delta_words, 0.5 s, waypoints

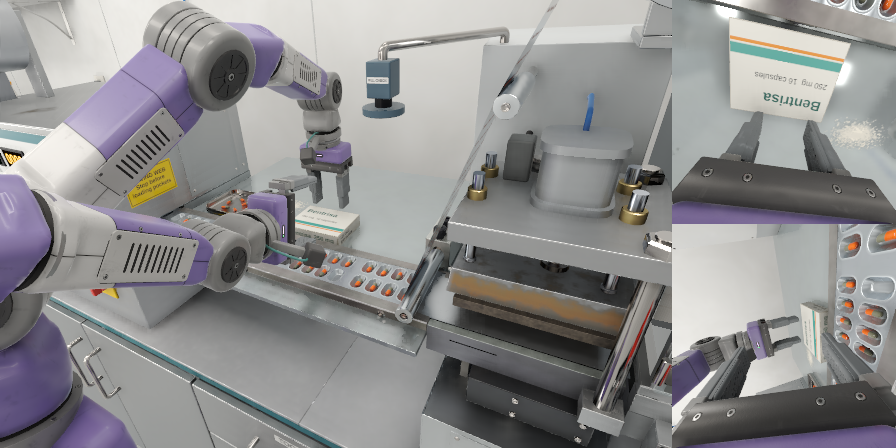R -71 289 566, 41 24 88, -10 97 -22, 94. L -38 358 755, 1 100 4, -87 -1 49, 54. Camera 405, -4 49 87, 100 7 0

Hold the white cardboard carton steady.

R right 14 down 22 away 37 tipaway 0 L right 2 down 13 away 27 tipnear 10 cw 1 tipleft 5 close 18
